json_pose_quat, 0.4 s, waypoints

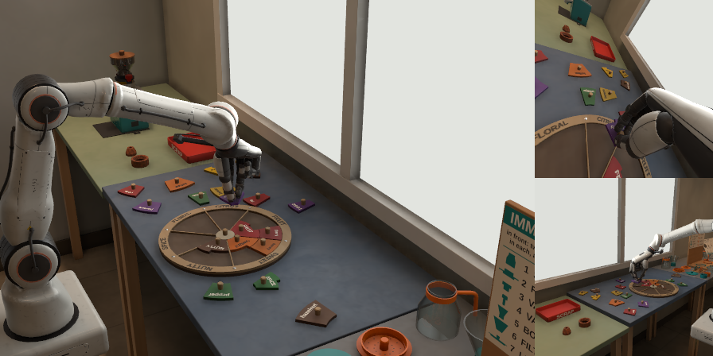R 617 87 865, 2 0 -100, 70 71 1, 3, tips 21 54 176, 34 78 178, 8 79 178, -14 59 82, -30 58 74. Base. Camera -115 -1390 1696, 45 78 -43, 87 -50 -1
{"arm": {"position": [0.617, 0.087, 0.865], "rotation": [0.010, 0.381, 0.925, 0.003], "gripper": 0.003, "thumb": [0.021, 0.054, 0.176], "index": [0.034, 0.078, 0.178], "middle": [0.008, 0.079, 0.178], "ring": [-0.014, 0.059, 0.082], "little": [-0.030, 0.058, 0.074]}, "base": [0.000, 0.000, 0.000]}

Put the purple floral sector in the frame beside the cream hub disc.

{"arm": {"position": [0.565, 0.062, 0.856], "rotation": [0.002, 0.204, 0.979, 0.001], "gripper": 0.000, "thumb": [0.022, 0.059, 0.174], "index": [0.033, 0.075, 0.177], "middle": [0.009, 0.076, 0.177]}}
